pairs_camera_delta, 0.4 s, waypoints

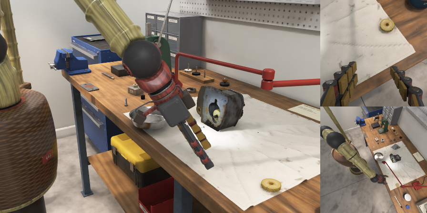R 106 114 751, 52 77 36, 8 38 -92, 68. Camera 464, 0 -93 -37

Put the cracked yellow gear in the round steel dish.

position x=+131 y=+40 z=-25 rotation rx=-0.3 ry=-0.2 rz=-3.4
